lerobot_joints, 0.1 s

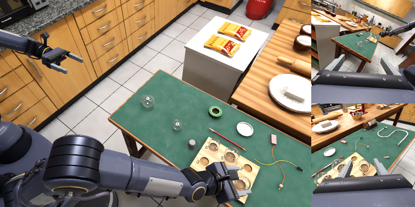R joints 24 31 -27 88 138 12 37, 539 -649 106, 69 -51 -52, -59 -81 0, 65. L joints 23 24 -5 108 65 73 60, 468 188 162, 34 -91 -23, -87 -40 28, 110. Torso joints 386. Base. Camera 237 -561 774, 42 41 -81, 67 -74 -2
{"right_j1.pos": 23.7, "right_j2.pos": 30.6, "right_j3.pos": -27.4, "right_j4.pos": 88.1, "right_j5.pos": 137.6, "right_j6.pos": 12.3, "right_j7.pos": 36.5, "right_grip.pos": 59, "left_j1.pos": 22.8, "left_j2.pos": 23.9, "left_j3.pos": -4.8, "left_j4.pos": 107.9, "left_j5.pos": 64.9, "left_j6.pos": 73.3, "left_j7.pos": 59.8, "left_grip.pos": 100, "t1.pos": 385.8, "forward.pos": 0.0, "left.pos": 0.0, "turn_left.pos": 0.0}

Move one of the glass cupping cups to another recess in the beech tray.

{"right_j1.pos": 24.3, "right_j2.pos": 32.4, "right_j3.pos": -27.5, "right_j4.pos": 86.9, "right_j5.pos": 137.9, "right_j6.pos": 13.1, "right_j7.pos": 36.8, "right_grip.pos": 59, "left_j1.pos": 22.8, "left_j2.pos": 23.9, "left_j3.pos": -4.8, "left_j4.pos": 107.8, "left_j5.pos": 64.9, "left_j6.pos": 73.2, "left_j7.pos": 59.8, "left_grip.pos": 100, "t1.pos": 385.7, "forward.pos": -0.2, "left.pos": -0.3, "turn_left.pos": 0.0}
